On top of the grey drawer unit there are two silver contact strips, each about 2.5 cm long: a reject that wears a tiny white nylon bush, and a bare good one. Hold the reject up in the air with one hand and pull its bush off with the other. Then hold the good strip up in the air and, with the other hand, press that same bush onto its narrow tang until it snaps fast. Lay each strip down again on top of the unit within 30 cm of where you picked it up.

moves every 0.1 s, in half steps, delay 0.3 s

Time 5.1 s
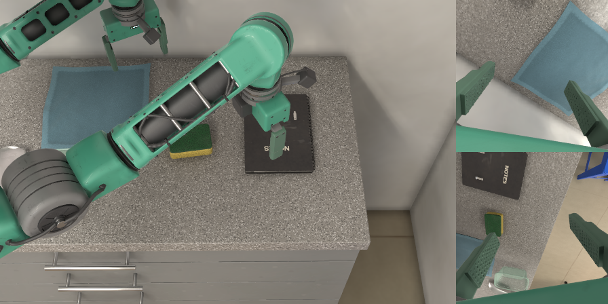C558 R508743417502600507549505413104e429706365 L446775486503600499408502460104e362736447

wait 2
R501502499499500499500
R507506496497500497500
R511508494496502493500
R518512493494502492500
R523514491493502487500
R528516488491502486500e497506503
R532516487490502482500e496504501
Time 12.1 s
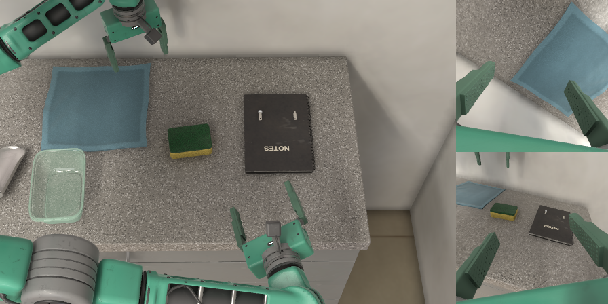C558 R510772398480524595588462528104e433725341 L447776486503600499409502459104e362736447

R501500501500500500460 L554504497500432503460
R503500500500500500460 L558502495500428503460
R500500500500500500460 L559504494499428501460
R500500500500500500460 L561504492500428500460
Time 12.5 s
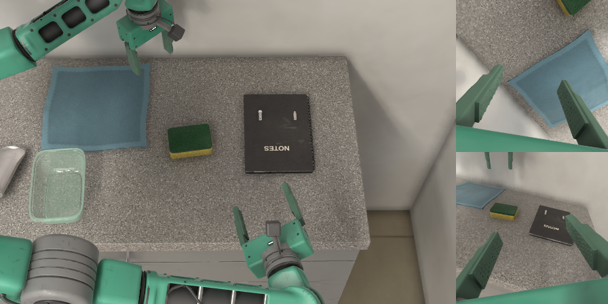C558 R510772398480524595588462528093e433725341 L453778486502600499426501433079e368740451

R499500499500500500460 L562506491500428500460
R500500500500500500460 L562506488500428500460
R501500499500500500460 L564508487500426500461
L564510484500428500500
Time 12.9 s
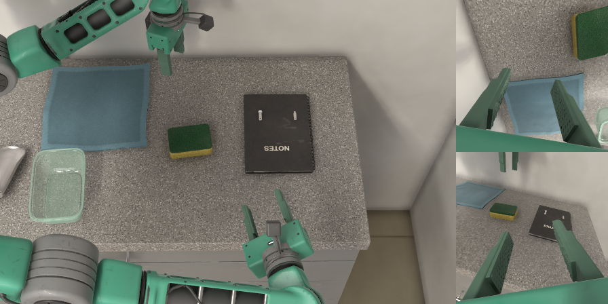C558 R510772398481524595588462528053e433725341 L466779485501600499470500405054e379744456

L565512483500428500500
L565516480500428500500
L563520478500428500500
L565526474500428500500
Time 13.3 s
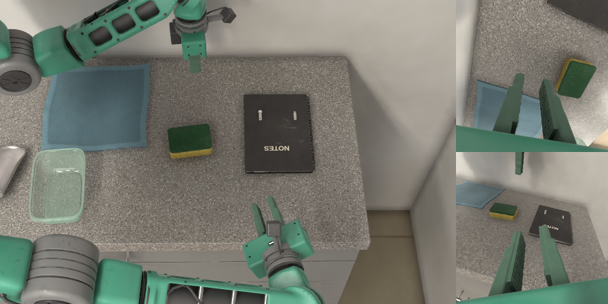C558 R510772398481524595588462528017e433724341 L478781482500600500517500401018e389747460

L565530471500428500500
L565536471500428500500
L565542468500426500500
L563550467501426499500
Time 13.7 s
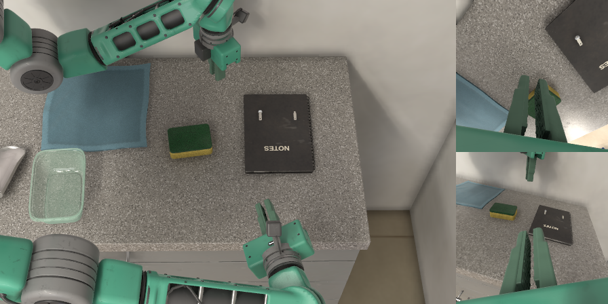C558 R510772398481524595588462528007e433724341 L490785478500600500560500420011e400749462

L562556463501428499500
R499500499499500501500 L556558463500434497500
L551556466499440499500
R499500501 L538546473499450499500
